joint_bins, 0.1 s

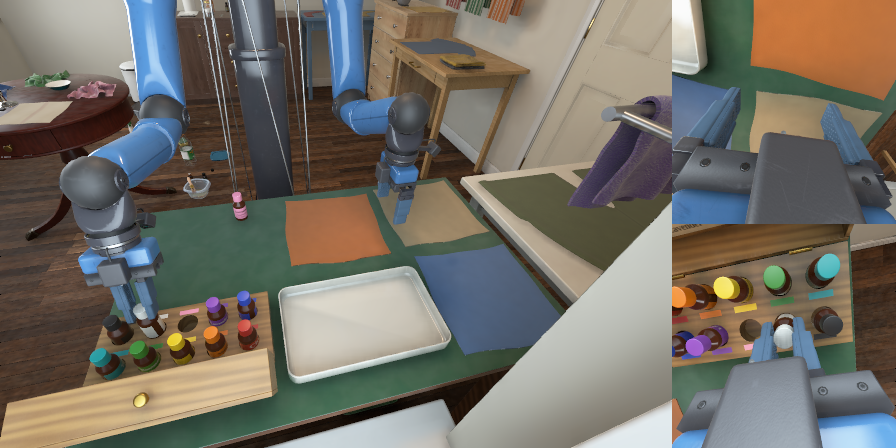R joints 7 26 78 2 -84 -6, 663 -276 100, 35 0 -94, -1 -100 0, 21. L joints 4 13 102 0 -115 -94, 499 244 112, 0 0 -100, -100 0 0, 94. Torso joints 675. Base. Camera 1023 -44 569, -71 21 -67, 25 97 3

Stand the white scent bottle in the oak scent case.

128 128 127 128 129 128 0 128 128 128 128 128 128 255 128 128 128 128
